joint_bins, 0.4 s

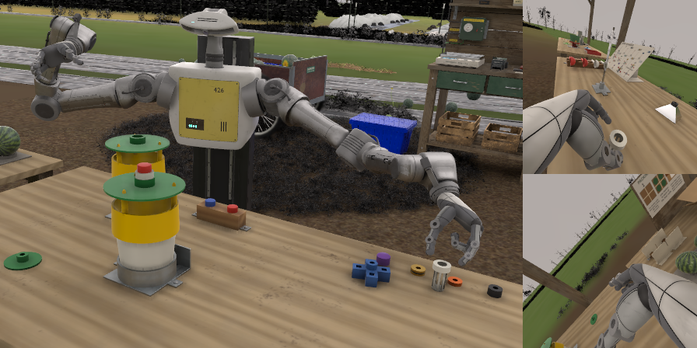R joints 10 73 56 134 -102 91 -59, 431 -372 1132, 75 61 -25, 58 -79 -21, 104, tips 9 -10 133, 25 112 135, 7 113 135, -11 113 131. L joints 48 58 -11 47 52 -45 61, 807 721 856, 64 -35 -68, -48 -88 0, 34, tips 13 -15 134, 16 -84 136, 7 -47 80, -11 -44 71. Torso joints 529. Base. Camera 1828 487 1348, -93 -16 -33, -18 98 5

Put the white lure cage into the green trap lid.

128 128 128 128 128 128 128 255 128 128 128 128 128 128 128 128 128 128 128 128 137 120 123 112 126 136 123 58 128 122 127 129 136 127 128 128 126 128 128 127 128 128 128 128
